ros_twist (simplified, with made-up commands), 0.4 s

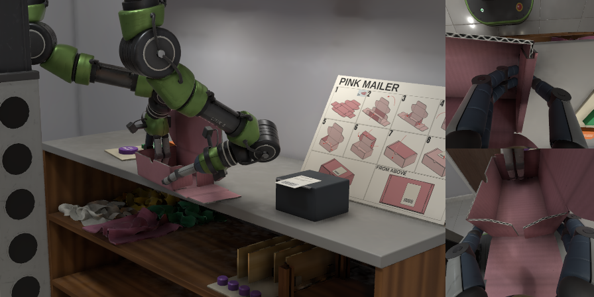R 350 -93 29, 12 85 -51, 99 -14 -1, 122, tips 0 -70 145, 12 69 146, -12 69 146. L 375 91 20, 1 5 -100, 17 98 5, 5, tips 0 13 145, 12 -9 146, -12 -9 146. Base. Camera -735 -1424 476, 65 73 -21, 75 -67 0

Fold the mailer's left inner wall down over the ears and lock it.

right_twist: {linear: {x: 0.001, y: 0.005, z: 0.011}, angular: {x: 0.02, y: 0.16, z: -0.08}}
right_gripper: {position: 0.123}
right_thumb: {thumb_x: 0.000, thumb_y: 0.000, thumb_z: 0.000}
right_index: {index_x: 0.000, index_y: 0.000, index_z: 0.000}
right_middle: {middle_x: 0.000, middle_y: 0.000, middle_z: 0.000}
left_twist: {linear: {x: 0.000, y: 0.000, z: 0.000}, angular: {x: 0.00, y: 0.00, z: 0.00}}
left_gripper: {position: 0.000}
left_thumb: {thumb_x: 0.000, thumb_y: 0.000, thumb_z: 0.000}
left_index: {index_x: 0.000, index_y: 0.000, index_z: 0.000}
left_middle: {middle_x: 0.000, middle_y: 0.000, middle_z: 0.000}
cmd_vel: {linear: {x: 0.000, y: 0.000}, angular: {z: 0.000}}
